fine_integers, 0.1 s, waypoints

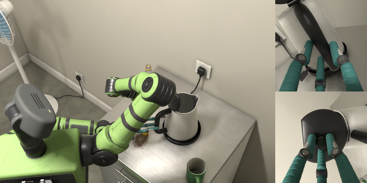R 309 -470 293, 3 -91 -42, -63 31 -71, 22. L 299 -418 124, 0 -100 1, -100 0 2, 34. Camera -537 -324 1340, 65 -2 -76, -8 -100 -4
30927,-46956,29322,8301,-22522,14501,2186,29938,-41756,12403,12132,-11899,11986,3447

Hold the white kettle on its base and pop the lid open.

30889,-46875,29058,8370,-22578,14411,0,29979,-41847,12438,12177,-11966,11962,2511
